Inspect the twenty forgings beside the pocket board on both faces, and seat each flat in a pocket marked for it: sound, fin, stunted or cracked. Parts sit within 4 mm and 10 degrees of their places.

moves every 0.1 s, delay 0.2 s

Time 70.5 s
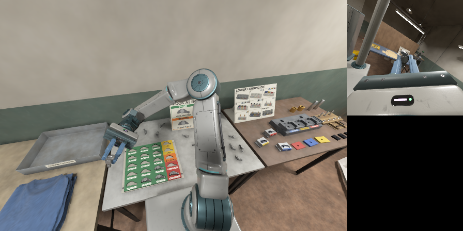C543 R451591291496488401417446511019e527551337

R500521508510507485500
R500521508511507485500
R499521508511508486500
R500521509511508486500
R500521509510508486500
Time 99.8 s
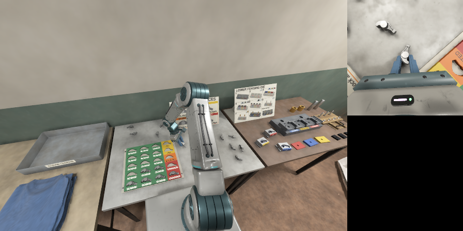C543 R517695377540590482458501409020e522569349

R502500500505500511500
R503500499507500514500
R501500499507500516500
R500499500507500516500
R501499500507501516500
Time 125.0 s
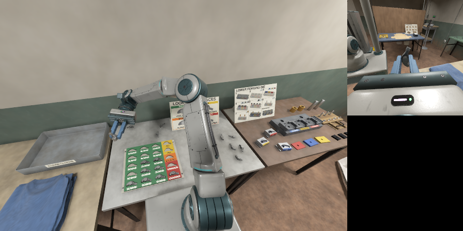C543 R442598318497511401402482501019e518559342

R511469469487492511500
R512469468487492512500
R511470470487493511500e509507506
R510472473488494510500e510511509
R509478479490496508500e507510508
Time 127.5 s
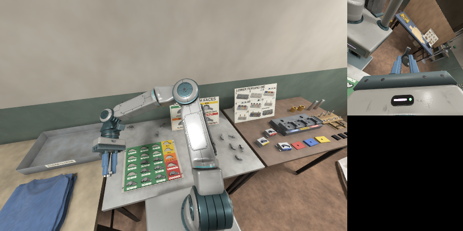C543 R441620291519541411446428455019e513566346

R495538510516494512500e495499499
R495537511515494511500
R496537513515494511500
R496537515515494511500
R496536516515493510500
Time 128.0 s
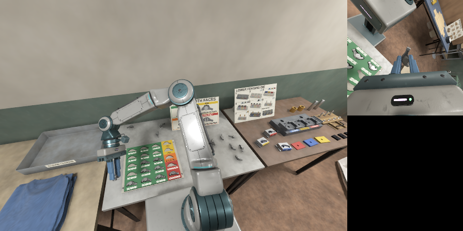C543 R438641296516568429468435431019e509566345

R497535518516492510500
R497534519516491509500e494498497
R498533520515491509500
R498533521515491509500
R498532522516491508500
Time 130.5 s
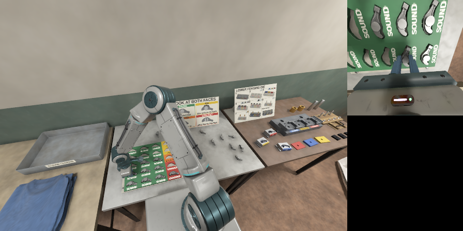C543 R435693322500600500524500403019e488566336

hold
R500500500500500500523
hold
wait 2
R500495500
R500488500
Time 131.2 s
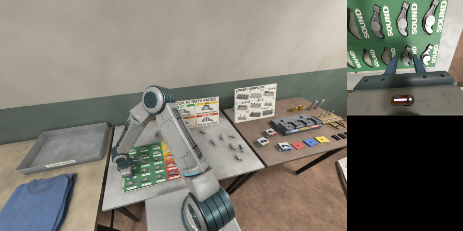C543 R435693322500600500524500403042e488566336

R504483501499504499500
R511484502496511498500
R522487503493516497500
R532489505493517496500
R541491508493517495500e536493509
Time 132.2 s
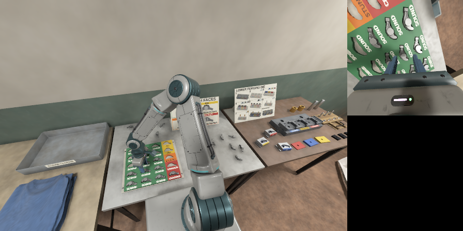C543 R463682327508598482480484403042e517557340

R555498511494516493500
R555498510495516493500
R555498511495515492500e535498495
R555499511495515492500e535500495
R555500511495516492500e532500495
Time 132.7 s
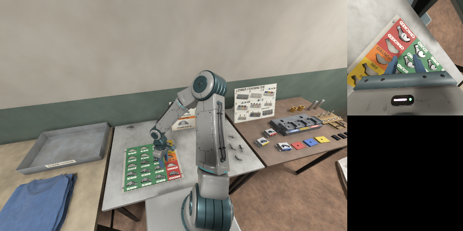C543 R493681333512594469449479416042e537554339

R555500510495516492500
R555500510495515492500
R555501511495515492500
R554502511495516491500
R553502510495516490500e522509499
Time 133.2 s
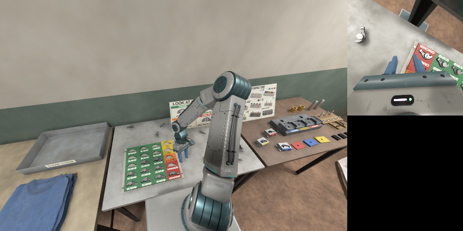C543 R523681339514589456424481437042e553555336

R550503509495515490500
R547506508495515490500
R537507506495514490500
R525507504496512490500
R515507502497509492500
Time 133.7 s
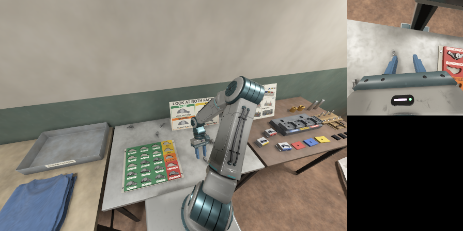C543 R550683344514581443407491464042e562561337

R507506501498506494500
R502504500499503496500
R500501500499501498500
R500500500
hold
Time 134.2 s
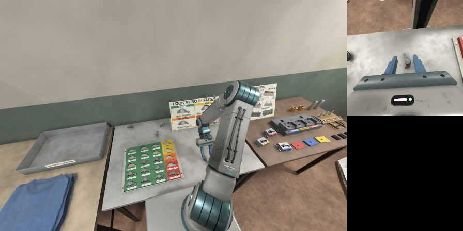C543 R556686345515577438403500477042e562565340

hold
hold
R497507501496500499500
R495513501492501498500
R495517501490501498500
R498516500490500498500
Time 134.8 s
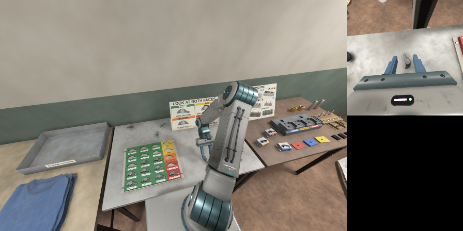C543 R555688345516574434403500477042e561570344

R499513500492500498500
R500509500494500499500e501519509
R500505500
hold
hold
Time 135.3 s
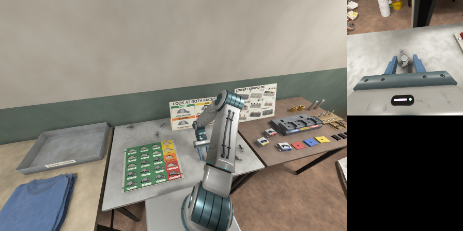C543 R555695345517563424402500478042e560581350

hold
hold
R500500500500500500476
hold
hold
hold
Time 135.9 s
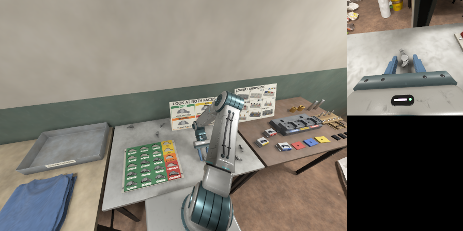C543 R554695345517563424403500478021e560581350

R500495500
R500487500
R500483500502501497500
R500485501506503492500
R499489503510504489500
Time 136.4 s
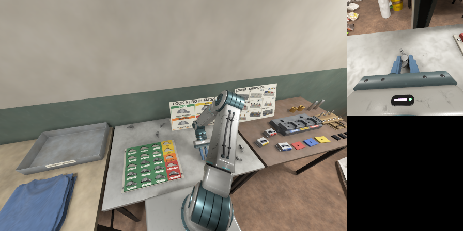C543 R554691346517563424402500478020e559577349

R497492505512505488500
R496494506513506488500
R494496508513506488500
R494496508513506488500
R493497509514507489500e484485494
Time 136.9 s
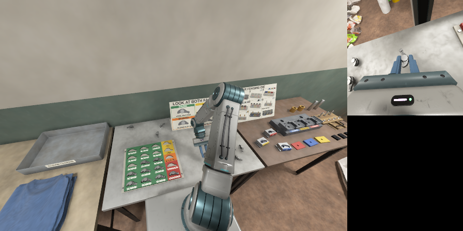C543 R553686348525573436404524490020e551566345

R492497509515507490500e484486493
R492498509514507490500e481487494
R491498510514507490500e479488495
R491498511515507490500e478489495
R491498510515507491500
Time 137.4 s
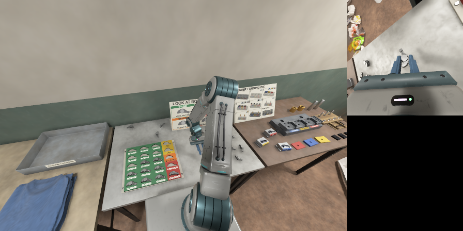C543 R549685353534582453410543511020e541559342

R491499510515507491500
R491498510515507491500
R491498511515507491500
R491498510515507491500
R491499510515508491500
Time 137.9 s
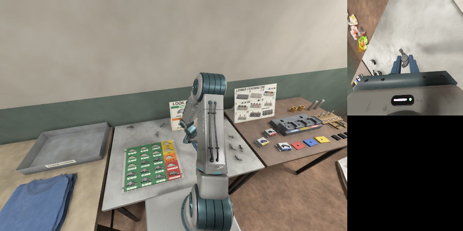C543 R544684358543586472422551536020e527554339

R491499511515508492500
R492498510515507492500
R492498510515507491500
R491499510516507491500
R491499510516507492500e471505495
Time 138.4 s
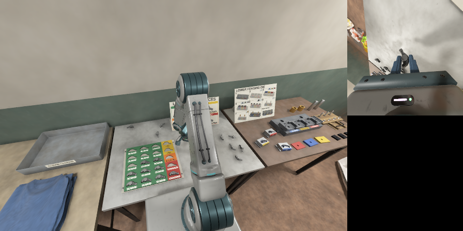C543 R539684364554584489437548561020e511554337

R492498509516507492500
R493499509516507492500
R492500509516507492500
R492500509516507493500
R493500508517506493500
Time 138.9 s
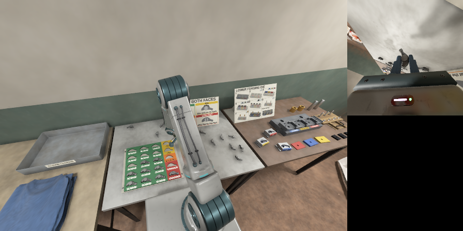C543 R534683369566575505453535581020e495558334

R494501507517506493500
R495502507517506494500
R497504506517505495500e473518494
R498506504516504496500
R496508501512503497500
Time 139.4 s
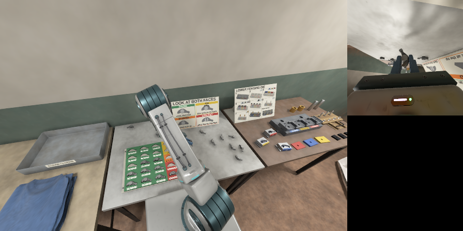C543 R531684374575563519467512594020e479567330

R493511499
R489512497501500501500
R486511496499500504500
R485511495498500508500
R486513495496500513500
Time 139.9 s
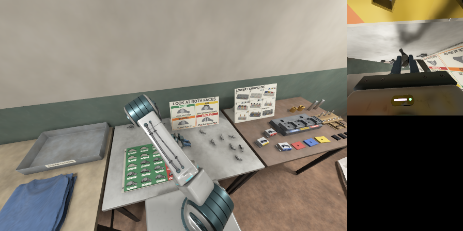C543 R527689373577559524470499595020e472573329

R489512496495500517500
R492508498494500518500
R494505498494500519500
R496503499494500519500
R497501499495500518500
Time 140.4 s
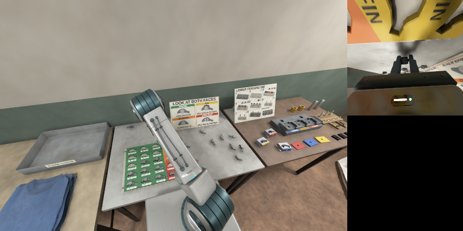C543 R521695371559579519470499596020e483564332

R498501500495500516500
R499501500496500511500
R500500500
hold
hold
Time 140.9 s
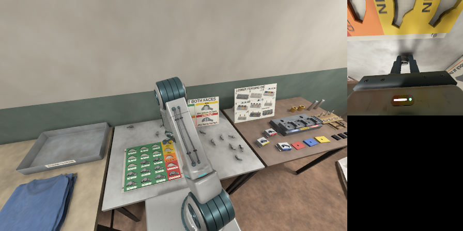C543 R519695371536592512471499596020e499558336

hold
R502500500499500506522
R502501501497500511500
R503500501496501513500
R502500501496500514500
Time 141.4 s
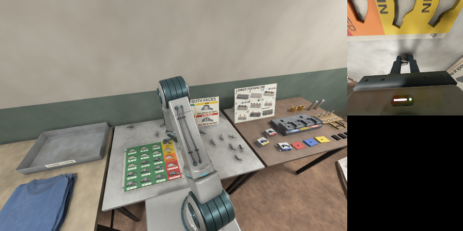C543 R520695371531594510470499596042e507556337

R501500501496500514500
R501500501496500514500
R500500500496500512500
R500500500497500509500
R499500500498500505500
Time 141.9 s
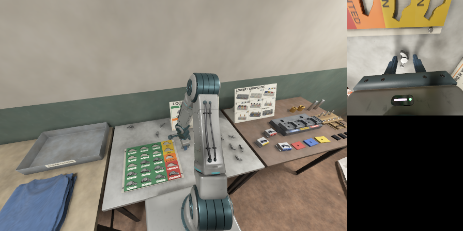C543 R521695372507600503471499596042e534556340

hold
R500500500500500501500
hold
hold
R500500500500500500460
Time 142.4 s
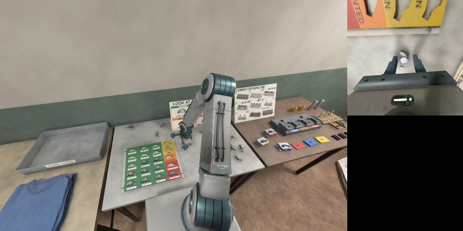C543 R521695372500600501471500596042e540557340

R499500500500500500460
R500499500500500500479
hold
R500499500
R500493500
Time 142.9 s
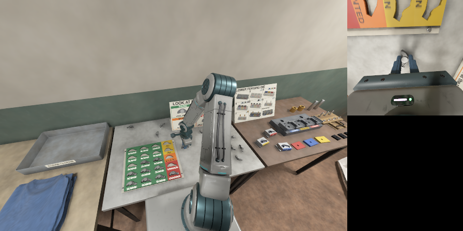C543 R521695372500600501471500596019e540557340

R498486499
R489480497e500487489
R477478495e493486488
R465483492e482489492
R456489490499501500500e474493496
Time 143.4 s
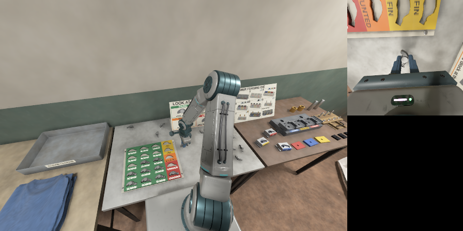C543 R516687371500600501471499596019e539551336

R454493489e470496498
R453495489500501500500e470498498
R453497489e470500498
R453498489e469501498
R454500488e469503499
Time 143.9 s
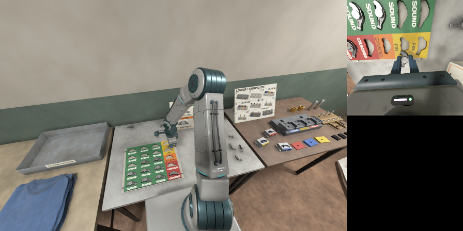C543 R491684365500600500472500596019e524549334

R456503488501501501500e470505500
R464509491
R476513494
R488513497
R496509499
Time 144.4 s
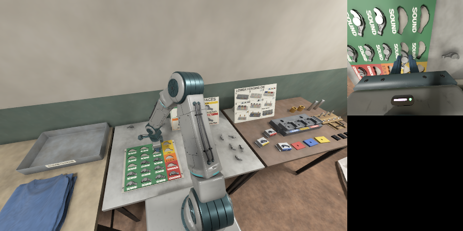C543 R470687359500600501473499596019e508553335

R500504500500500500500
R501501500
hold
hold
hold
R501504500500501500500
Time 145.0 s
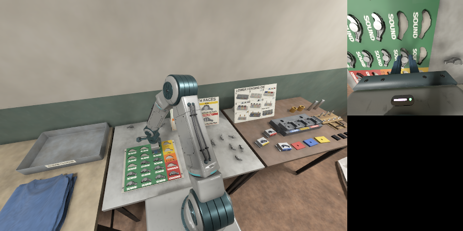C543 R469690359500600501473499596019e506555336

R501508501
R501508501
R501506500
hold
hold
hold
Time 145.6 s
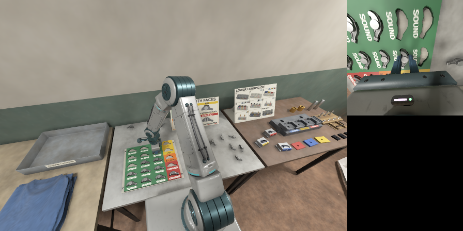C543 R470693359500600501474499597019e504557337

R500500500500501500523
hold
hold
hold
R500496500
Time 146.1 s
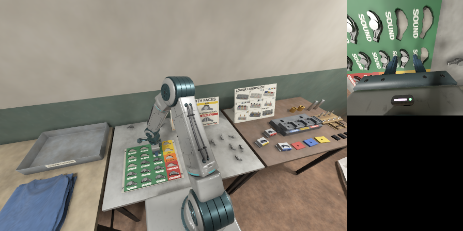C543 R470693359500600501475499597042e504557337

R500488500
R506484502500495500500
R518487505500488501500
R531491509500484502500
R543494512500483502500e547497505
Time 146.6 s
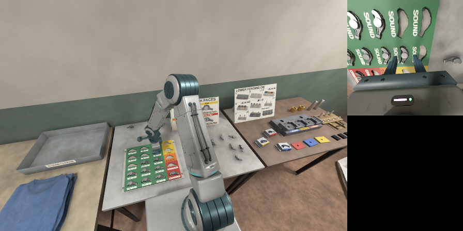C543 R473688360499600501467499594042e510553335

R549496513500484502500
R551497515500486503500
R551498515500486503500
R552500514500486502500
R552500514500487501500e550507497
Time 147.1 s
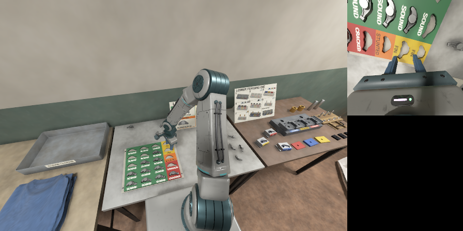C543 R499685368495600500441496581042e537552337

R551500514500487501500e551509494
R552500514501486501500e548510492
R552500514501486501500
R552499514501486500500
R552499514501486500500
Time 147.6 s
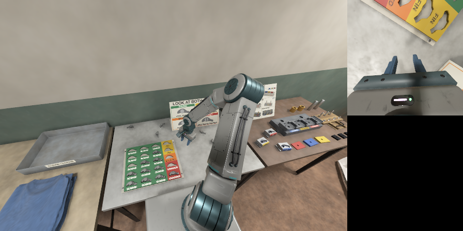C543 R527685375493600500422495563042e563557333

R552499513501486499500e537513486
R553500513501486499500
R553500513501486498500
R552500513501487498500
R552500513501487498500e526516489
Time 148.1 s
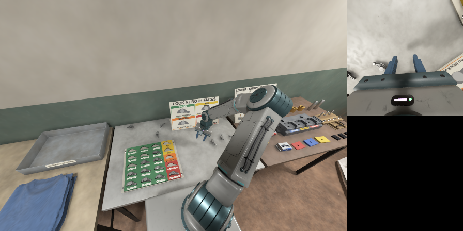C543 R556685383494600499409495540042e582563326

R553500513501486498500e525518490
R554501513501485497500e522518491
R552502514501484497500e520519493
R546504511501485498500
R535505508501486498500
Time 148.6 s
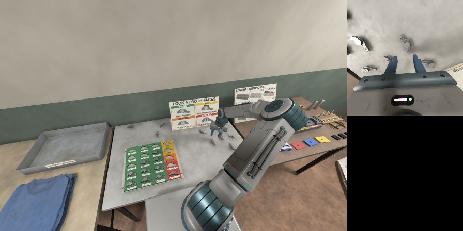C543 R585685390498600500401499514042e595573321

R521505505501488498500
R510504503500491499500
R504503502500495500500
hold
hold
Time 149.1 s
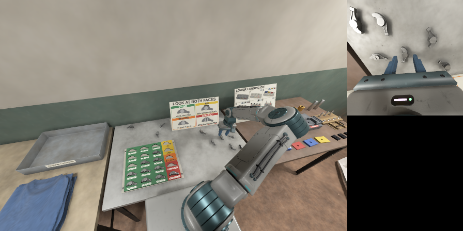C543 R596688392500600500400500494042e599579320

hold
hold
R498505499500501500500
R497511499
R498514500500501500500
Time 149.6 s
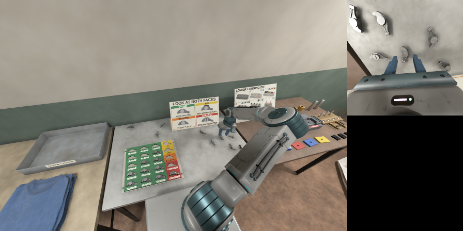C543 R596689392500600500400500495042e599580320

R499513500
R500511500
R500508500
hold
hold
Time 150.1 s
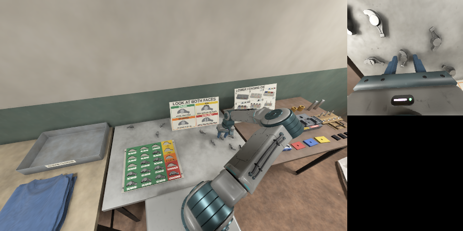C543 R595695392500600500400500496042e599583323

hold
hold
R500500500500500500460
R500500500500500500460
R500500500500500500460
hold
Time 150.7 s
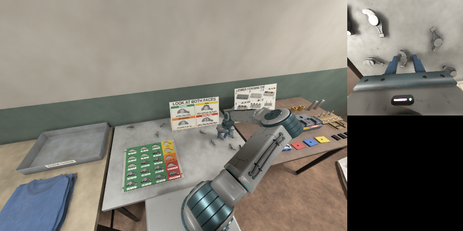C543 R595695392500600500400500496024e599583323

R500499500e501501499
R500492500e501497496
R499483499499500499500e499491495
R496474496494502499500
R491470492487504499500
R483467489484504498500
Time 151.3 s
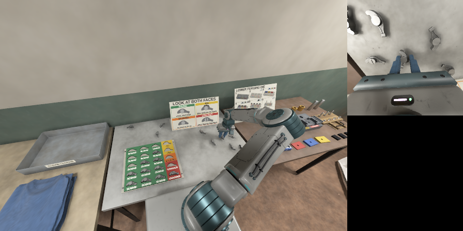C543 R595690392501600498400501496023e598580322

R474466483482505498500
R467465478482506498500
R464466476482506498500e480484508
R462468474483505498500e481485507
R460469473483504498500e480485506
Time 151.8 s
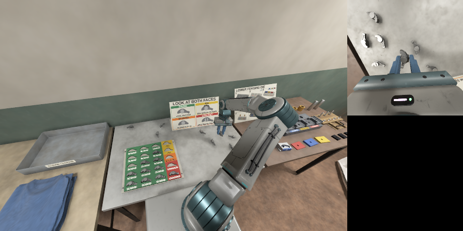C543 R582672383503595469400504505023e587570327

R459470472484504497500e480486506
R458472471484504497500
R459473470484504498500
R459474469484504498500
R458475469485503498500e484491504
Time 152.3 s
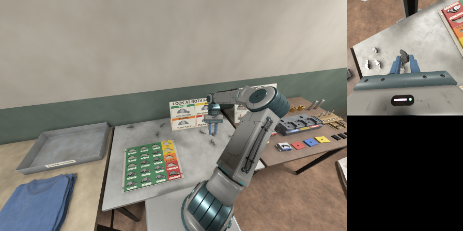C543 R561656368503582443401511510023e577562329

R458475468485503498500e485493504
R459476467484503497500e484493504
R459476467484502497500e483494505
R459477467484502498500
R460477466484502498500
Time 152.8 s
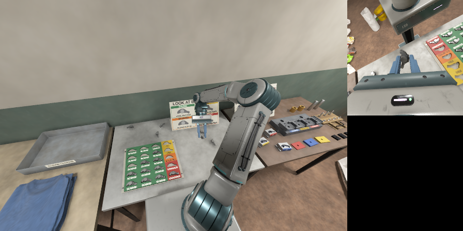C543 R539643351503563422403519511023e567557331

R460477466484502498500
R460477466484501498500e484498506
R461477465484501497500e485499506
R462477464484501497500
R462476465484501497500
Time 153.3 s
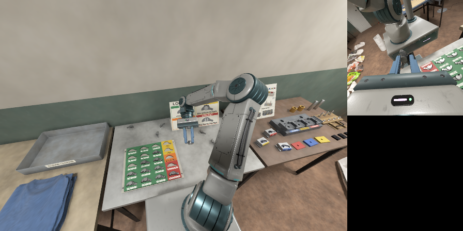C543 R517631333504538408404526507023e558554333

R462475465484501497500
R463474465483500497500
R464473465483500497500e482500506
R465471466484500497500e482500504
R466470466485499496500e480498503
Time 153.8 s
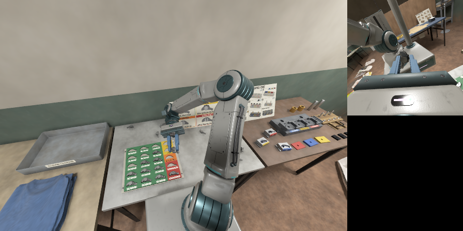C543 R497617314506509401406533498023e547553336

R467469466485499495500
R467468467485499495500
R468467468485499495500e479499501
R468466469485498495500e488508508
R471468472487498495500e496517515
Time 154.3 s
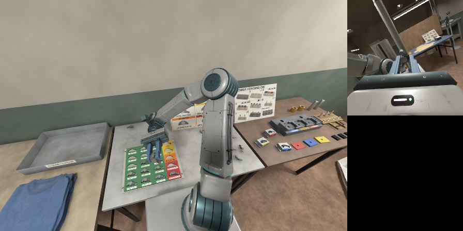C543 R479601295508482402409538486023e535551336

R475471476488499496500e494513512
R481476482491500496500e490505505
R486483486494499497500e490500501
R493491493496500499500e493500500
R498497498e497501500
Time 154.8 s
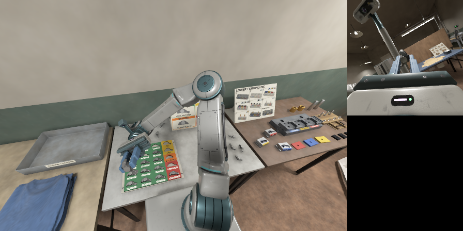C543 R466586283509462408412541474023e531556340

hold
hold
R502506506504500498500
R506514512509500496500
R509521518513501495500
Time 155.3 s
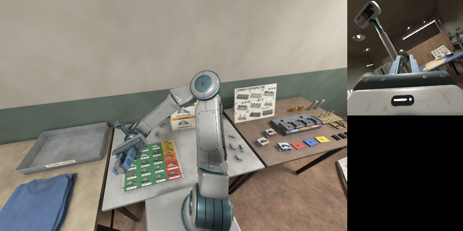C543 R465585282508461408413542474023e531555340

R510525522516501494500
R510528524518502494500
R510529524518502493500
R510528524517503493500
R510528524517503493500e507494493
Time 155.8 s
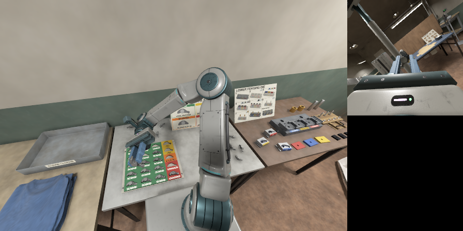C543 R470599294502489401418557492023e535550335

R510529524518503493500e506494494
R509529524518503493500e503494493
R508529524517504493500
R508529524517504493500
R509529525518504493500
